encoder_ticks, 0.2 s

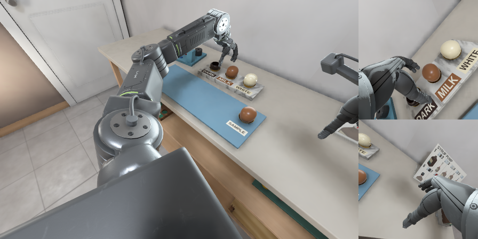R joints 138 5 -112 100 -83 67 -88, 468 74 206, 0 0 -100, 100 0 0, 81, tips 13 -10 103, 18 89 104, 3 90 105, -11 90 102, -24 88 86. L joints 72 68 -55 67 76 -66 0, 592 530 100, 2 0 -100, -100 -7 -2, 70, tips 12 2 104, 20 -81 105, 5 -80 105, -8 -34 54, -19 -34 48. Torso joints 579. Base. Camera 90 70 444, 30 56 -77, 88 -47 0
3615,2107,769,3191,1107,2812,1043,81,13,-10,103,18,89,104,3,90,105,-11,90,102,-24,88,86,2870,2819,1421,2814,2916,1296,2048,70,12,2,104,20,-81,105,5,-80,105,-8,-34,54,-19,-34,48,579,0,0,2048

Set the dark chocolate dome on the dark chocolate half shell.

3615,2107,768,3191,1107,2812,1043,81,13,-10,103,18,89,104,3,90,105,-11,90,102,-24,88,86,2807,2956,1439,2922,2985,1318,2056,71,12,3,104,20,-81,105,5,-80,105,-8,-34,55,-19,-34,48,579,0,0,2048
